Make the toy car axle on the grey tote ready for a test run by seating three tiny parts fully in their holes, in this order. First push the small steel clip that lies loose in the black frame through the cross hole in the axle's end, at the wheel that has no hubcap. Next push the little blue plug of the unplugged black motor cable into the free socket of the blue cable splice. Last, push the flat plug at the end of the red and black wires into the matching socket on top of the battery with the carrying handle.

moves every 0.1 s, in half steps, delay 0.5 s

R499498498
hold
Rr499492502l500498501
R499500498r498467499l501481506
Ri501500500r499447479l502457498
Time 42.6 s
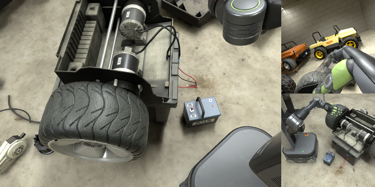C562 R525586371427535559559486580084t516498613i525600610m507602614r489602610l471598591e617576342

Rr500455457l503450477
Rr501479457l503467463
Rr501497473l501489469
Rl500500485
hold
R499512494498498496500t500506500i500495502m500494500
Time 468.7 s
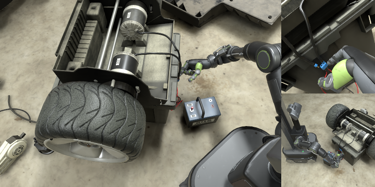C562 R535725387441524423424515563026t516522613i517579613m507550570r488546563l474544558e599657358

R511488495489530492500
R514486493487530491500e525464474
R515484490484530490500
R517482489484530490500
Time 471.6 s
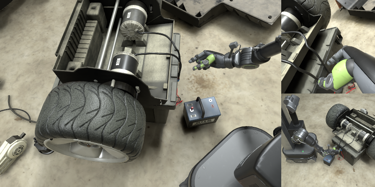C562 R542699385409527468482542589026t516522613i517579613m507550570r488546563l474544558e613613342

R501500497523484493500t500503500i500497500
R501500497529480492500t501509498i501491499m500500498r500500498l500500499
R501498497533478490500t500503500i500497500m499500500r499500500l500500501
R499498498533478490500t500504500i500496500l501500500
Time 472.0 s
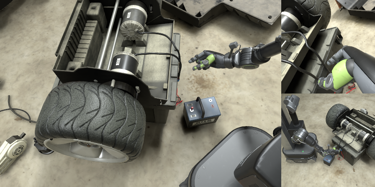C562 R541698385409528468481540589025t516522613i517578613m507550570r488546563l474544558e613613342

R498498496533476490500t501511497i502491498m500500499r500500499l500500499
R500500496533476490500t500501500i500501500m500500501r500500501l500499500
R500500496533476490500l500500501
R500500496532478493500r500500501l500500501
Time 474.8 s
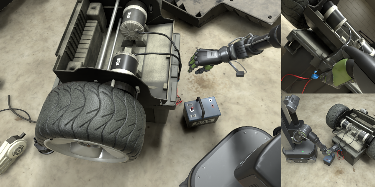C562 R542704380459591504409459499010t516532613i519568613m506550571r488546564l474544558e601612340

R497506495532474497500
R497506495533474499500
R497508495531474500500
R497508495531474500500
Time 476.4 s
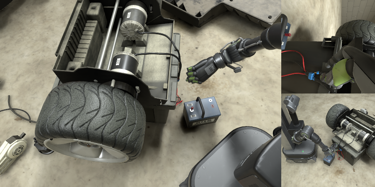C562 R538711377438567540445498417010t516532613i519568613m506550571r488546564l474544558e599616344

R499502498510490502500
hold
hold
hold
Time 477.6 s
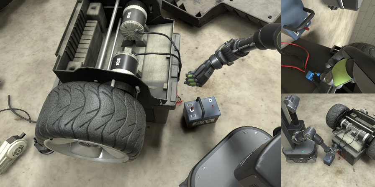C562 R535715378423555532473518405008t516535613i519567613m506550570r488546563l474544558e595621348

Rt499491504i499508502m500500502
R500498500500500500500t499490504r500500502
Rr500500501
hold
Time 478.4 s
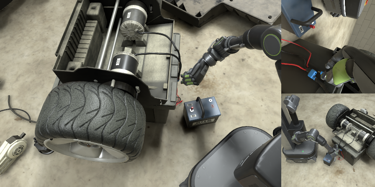C562 R532718379419554523485519403007t516535613i519565613m506550570r488546564l474544558e591626350

R491500500
R493500499
R493500499
R491502500498498501500
R491500500
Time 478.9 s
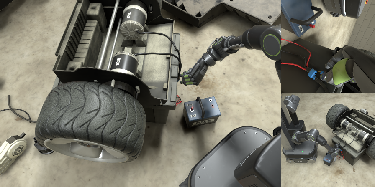C562 R531718379419554523485519403007t516534613i519565613m506550570r488546564l474544558e590627350

R500498500500500500500
hold
Rt499499500
hold
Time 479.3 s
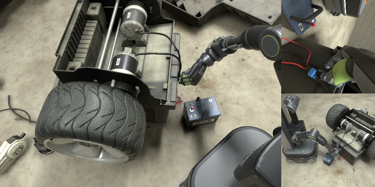C562 R529718379419554523485518403007t516535613i519565613m506550570r488546564l474544558e590627350

hold
hold
R500498500493500499500
R500500500487500497500
R501502502483500497500
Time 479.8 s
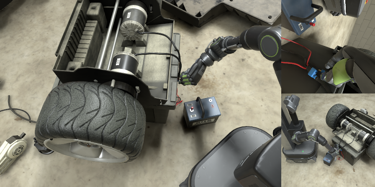C562 R529718379419554523485518403007t516534613i519565613m506550570r488546564l474544558e590627350

R501502502483500497500
R501502502485500496500
R501502502487500497500
hold
R500498500497502499500
hold
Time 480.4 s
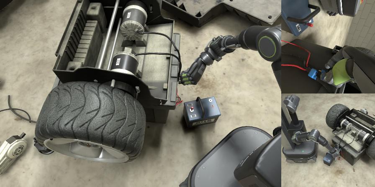C562 R529719380419557518485510402007t516534613i519565613m506550570r488546564l474544558e589631352

R499498498500500500500
hold
hold
hold
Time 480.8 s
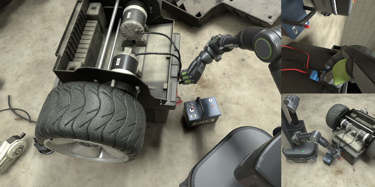C562 R530719380420559513485503401007t516534613i519565613m506550570r488546564l474544558e588633353

R498498501
R496500500
hold
R495500498
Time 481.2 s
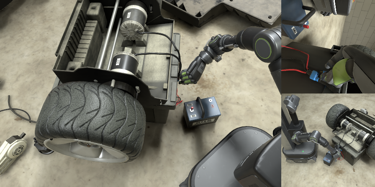C562 R529719380420559513485502401007t516534613i519565613m506550570r488546564l474544558e588633353

R494498501
hold
R500498500
hold
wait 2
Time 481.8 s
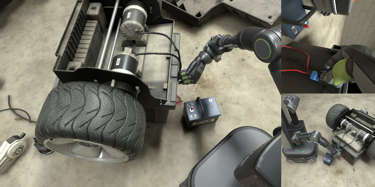C562 R529720380420559514485502401008t516534613i519565613m506550570r488546564l474544558e588633353

hold
hold
R497498499
R496498500t499499500
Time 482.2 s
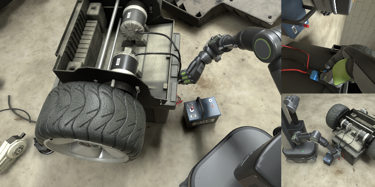C562 R529720380420559514485502401007t517534613i519565613m506550570r488546564l474544558e588633353

hold
hold
Rt498499500
hold
R495498498
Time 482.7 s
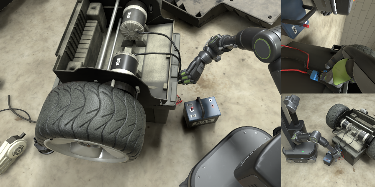C562 R529719380421559514485502401007t517534613i519565613m506550570r488546564l474544558e588633353

R493498499
Rt498498501
hold
hold
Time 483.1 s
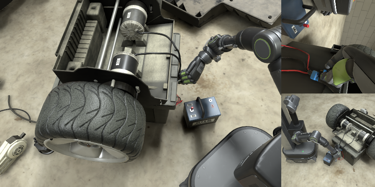C562 R529719380421559514485502401007t517534613i519565613m506550570r488546564l474544558e588633353

Rl501500500
Rt498498500
R496498500501500502500
R496498500501498506500
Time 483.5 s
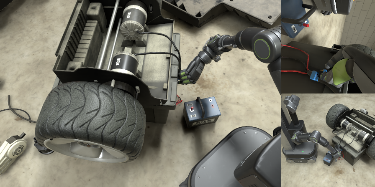C562 R528719380421559514485502401007t517534614i519565613m506550570r488546564l474544558e588633353

R496500500502498508500
R496500500501498511500l499500500
R496498500502500508500t497497500
hold
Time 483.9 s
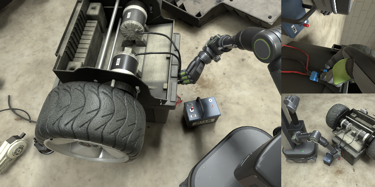C562 R528719380420559514485502401007t517534614i519565613m506550570r488546564l475544558e588633353

hold
hold
hold
Rt499503500i501495499
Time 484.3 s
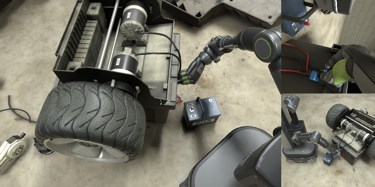C562 R528720380417554514485502401007t517535613i519565613m506550570r488546564l474544558e589634354

Rt499504500
Ri500495499
Ri500498499
Rt500504499i501495499
Rt500508497i501491497m500500498r500500498l500500498
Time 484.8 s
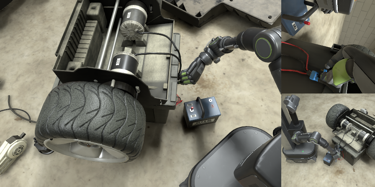C562 R528720380417554514485502401007t517534613i519565613m506550570r488546564l474544558e589634354

Rt501512496i502488496m500500497l501500498
Rt501511496r500500498l501500498
Rt500508498i501493498m500500497r500500498l501500498
Rt500505498i500497499r500500498
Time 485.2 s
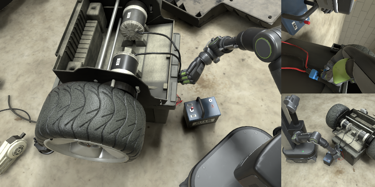C562 R528719380417554514485502401001t517537613i520559611m506550570r488546564l474544558e589634354

Rm500500497r500500498l500500498
Rt501506498i501496499r500500498
Rt500506498i500497499
Rr500501499l500501499
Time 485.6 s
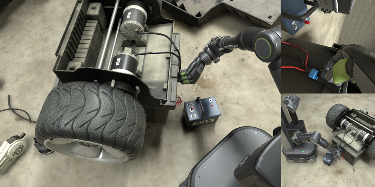C562 R528719380417554514485502401000t517537613i520556611m506550568r488546561l475544556e589634354

Rr500501499
hold
hold
R503498496t501510497i501494498
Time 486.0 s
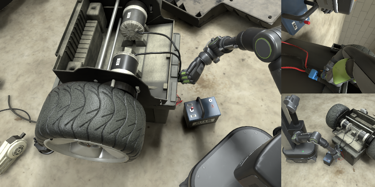C562 R528719380417554514485502401001t517536613i520556611m506550565r488546559l475544554e589634354

R504498496t501511497i501493498m500500498r500500498l500500499
R509500495t501514496i501492497
R511500495m500500498l500500499
R510500493r500501498l500500499
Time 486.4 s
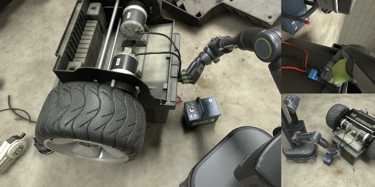C562 R528719380417554514485502401001t517536613i520556611m506550564r488547558l475545553e589634354

R510498493
R509498495
R507498496
hold
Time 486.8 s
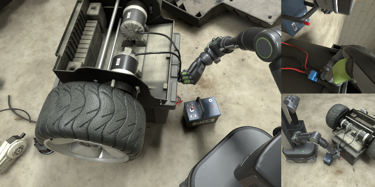C562 R529720379417554514485502401000t515537613i520556611m506550563r488547557l474545552e590634354

hold
Rt504512496i502491497m500500499l500501500
hold
hold
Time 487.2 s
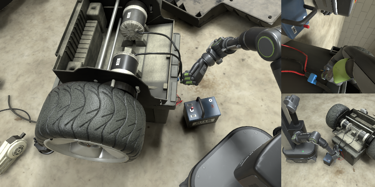C562 R531720378417554514485502401000t515538613i520556611m506550562r488548555l474545551e591633354

hold
hold
R500498500498504501500
R500498500496510502500
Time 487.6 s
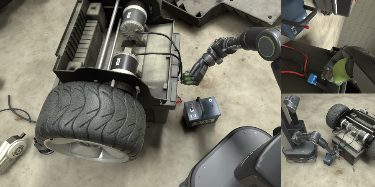C562 R531720378417554514485502401000t516538613i521556611m506550561r488548555l474546551e591633354

R498498501497518504500
R496498500497524504500
R496498500497526504500
R496498502495528503500
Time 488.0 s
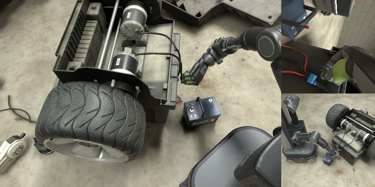C562 R531720378417554514485502401000t517537613i521556611m506550561r488548555l474546551e591633354

R496498502495528503500
R496498502495526503500
R496498502497526504500
R496498502497526504500
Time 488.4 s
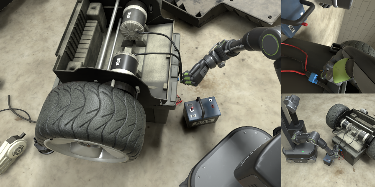C562 R530719379418552525470499405000t517537613i521555611m506550561r488548555l474546551e593631354

R496498502496526502500
R496498502495526503500
R496498502495526503500e526498503
R496500502496526504500
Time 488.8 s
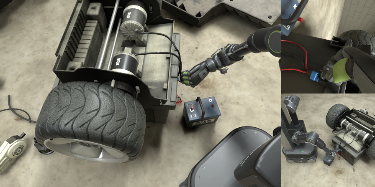C562 R530719380423552538453495412000t517537613i522555611m506550561r488548555l474546551e597629354

R496498502497522504500
R496498502498516501500t504513496i500492497
hold
R499498498500504500500
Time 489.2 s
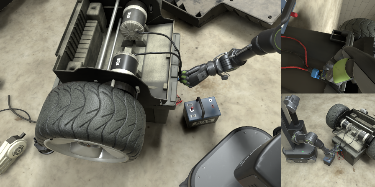C562 R529719381431552550438491422000t516537613i522555611m506550561r488548555l474546551e601628354

hold
hold
hold
R500500500503500505500
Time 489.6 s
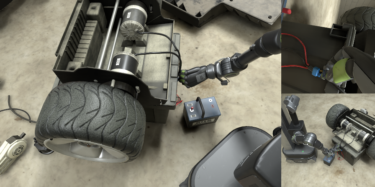C562 R529719381436552557429489430000t517537614i520555611m506550561r488548555l474546551e603628354

R501500502503500510500
R501502502505500515500
R500500500507500519500
R502502499506500521500
R500502500505500520500
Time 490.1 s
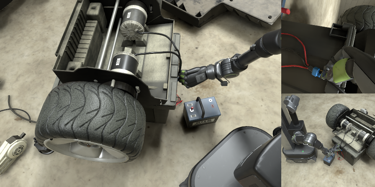C562 R529719381437552558428489431000t517537614i520556611m506550561r488548555l474546551e604628354

R498502501505500515500
R495502503505500509500
R495502503
R494500501
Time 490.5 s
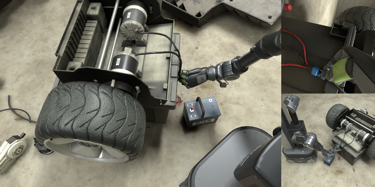C562 R529720381431542559430484430000t517537614i520556611m506550561r488548555l474546551e606633357

R496498500t501513496i502490496
hold
hold
hold
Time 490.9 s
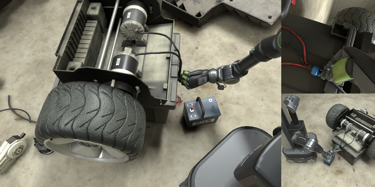C562 R528720382428534560432480430000t517537614i520556611m506550561r488548555l474546551e606637359

hold
hold
hold
hold
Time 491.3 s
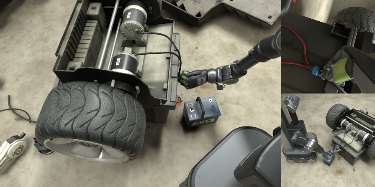C562 R528720382428534561432480430000t515537614i521555610m506550561r488548555l474546551e606637359

R497498499
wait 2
Rt502515495i501490496
Rt503519493i502487495
R498498501t503521492i502485494
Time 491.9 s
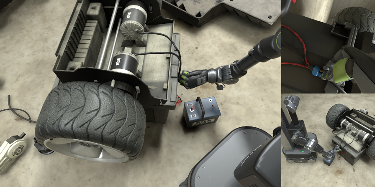C562 R528720382428534560432480430000t515537614i521554610m506550561r488548555l474546551e606637359

R498500501t504524490i503484492
Rt505528490i504482491
R496502500
Rt505527489i503484491
